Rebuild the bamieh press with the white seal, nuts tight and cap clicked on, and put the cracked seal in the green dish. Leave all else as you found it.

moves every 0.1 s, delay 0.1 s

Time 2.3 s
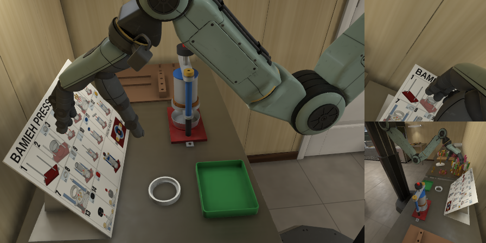C537 R463581353500600500401500515115t519487648i527625649m505626650r484626645e560578366

hold
R500498500
R500492500e500492500
R500485500e501484500
R500479500e500479500
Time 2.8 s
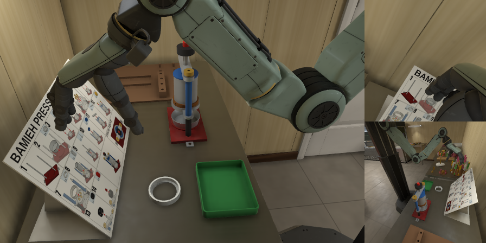C537 R463577353500600500401500515115t519487648i527625649m505626650r484626645e559574366

R501475500e498478500
R501475500e498478500
R500477500e499479500
R499480500e500480500
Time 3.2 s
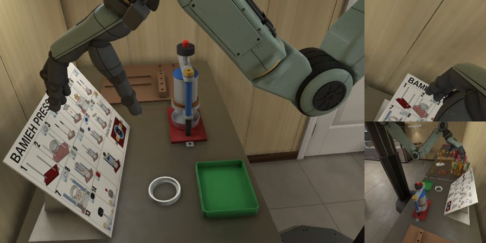C537 R463567353500600500401500515115t519487648i527625649m505626650r484626645e559564366

R500481500e500480500
R500481500e500480500
R500481500e500480500
R500480500e500480500
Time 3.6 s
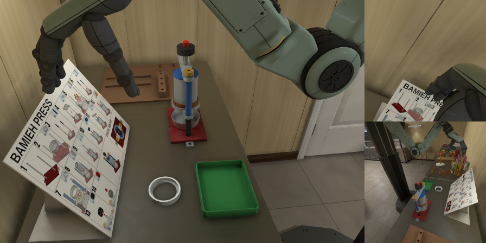C537 R463558353500600500401500515115t519487648i527625649m505626650r484626645e559555366

R500481500e501481500
R500486500e503483501
R500493500e503489501
hold
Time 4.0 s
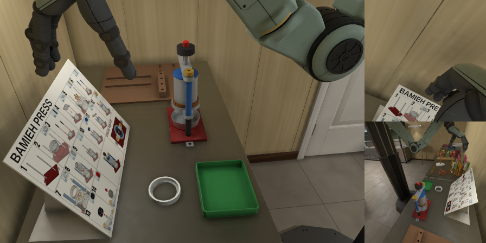C537 R463552353500600500401500515115t519487648i527625649m505626650r484626645e559549366

hold
hold
hold
hold
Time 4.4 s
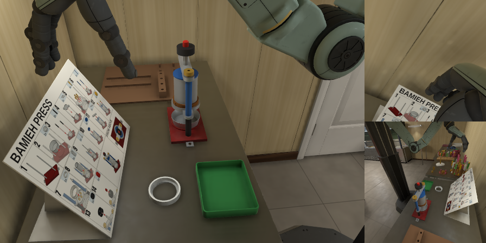C537 R463552353500600500401500515115t519487648i527625649m505626650r484626645e560548366

hold
Ri501500500m501500500r500485501
Ri502500500m502500500r500454492
Ri503500500m503500500r502427461
Rr503439441
Rr503469448
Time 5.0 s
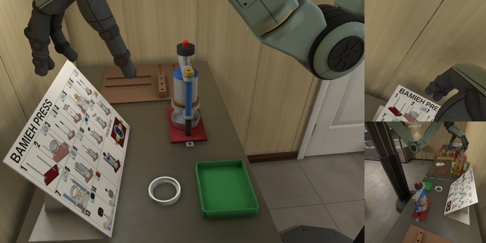C537 R463552353500600500401500515115t519487648i529625649m507626650r484579636e560548366

hold
Rr500499491
R500500501t500501500i500497501m500499500r500501494
R502501505t500504501i500493501m500496500
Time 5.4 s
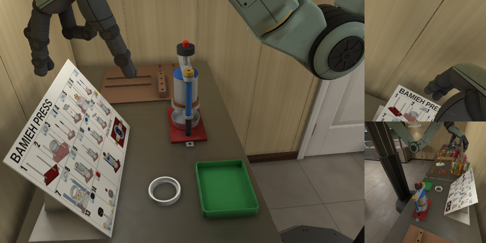C537 R463552353500600500401500515115t519487647i530625649m508626650r487547584e560548366

R505502511t500507501i500490501m500492500r500501497
R510504522t500509501i500489500m500490500
R514505533t500511500i500490499m500489500
R518507541500499500500t500511500i500490500m500489500
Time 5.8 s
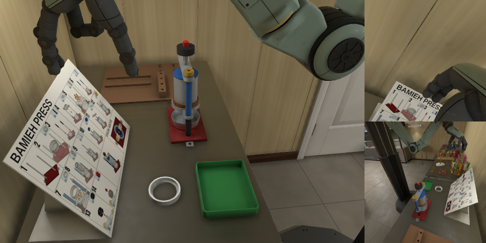C537 R466553360500600500401500515100t520496649i530613650m508617650r487549580e563552370

R520507545t500511500i500490500m500489500
R520508547500499499500t500511500i501489500m500489500
R520509548500499499500t500511500i500489500m500489500
R520509548500499500500t500511500i500489500m500489500
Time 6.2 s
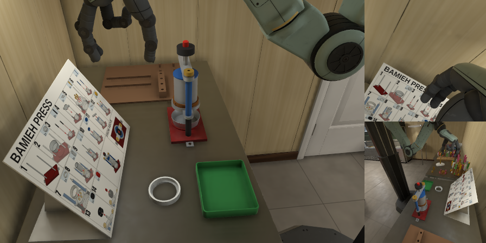C537 R475557380500600500401500513073t520509649i531599650m508603650r487549580e571557380

R521508548500499500500t500510500i500489500m500489500
R521508548t500510500i500495500m500489500
R520509547501499499500t500509500i500495500m500495500
R520508547501498500500t500502500i500498500m500496500
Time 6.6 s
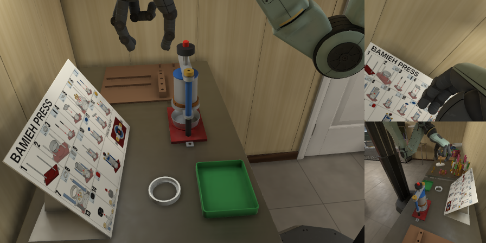C537 R484561402500600499401500511049t520521649i531589650m508589650r487549580e579560389

R520508548t500503500m500498500
R521508548500499499500t500504499i500497499m500496499r500500499
R521509548500499499500t500499500i500499500m500499500r500499500
R520509548500499500500t499500500i500501500r500499500
